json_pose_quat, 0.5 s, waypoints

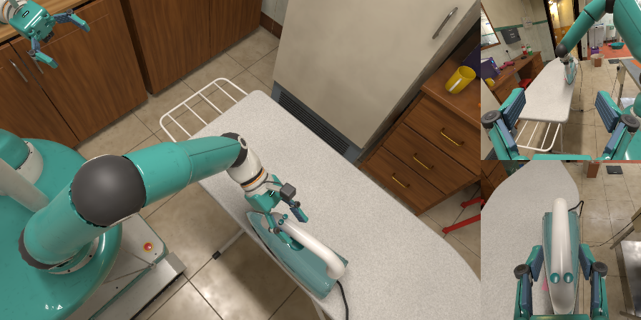R 455 -519 1020, 9 -81 -57, -99 -11 0, 52. L 338 75 1201, 24 -97 -7, -95 -22 -22, 96. Camera 187 -559 1740, 37 30 -88, 71 -70 6
{"right": {"position": [0.455, -0.519, 1.020], "rotation": [0.309, 0.663, -0.589, 0.344], "gripper": 0.052}, "left": {"position": [0.338, 0.075, 1.201], "rotation": [0.360, 0.522, -0.512, 0.579], "gripper": 0.096}}

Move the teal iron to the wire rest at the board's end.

{"right": {"position": [0.455, -0.527, 1.007], "rotation": [0.308, 0.663, -0.589, 0.344]}, "left": {"position": [0.338, 0.075, 1.202]}}
